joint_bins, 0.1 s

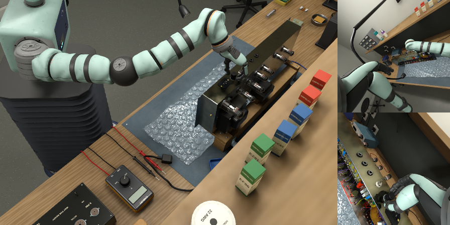R joints 95 40 -50 48 81 -106 85, 707 -255 261, -1 0 -100, 87 -49 0, 24, tips 13 21 105, 18 58 106, 3 58 105. L joints 169 32 -97 56 -98 126 -166, 340 -46 601, 0 0 -100, -100 0 0, 81, tips 13 10 103, 18 -89 104, 3 -89 105. Torso joints 247. Camera 474 -966 1021, 2 59 -80, 100 -3 0

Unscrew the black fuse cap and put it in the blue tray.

132 122 126 117 125 123 141 52 128 133 128 127 123 128 128 124 128 128 128 128 128 128 128 128 255 128 128 128 128 128 128 128 128 128 128
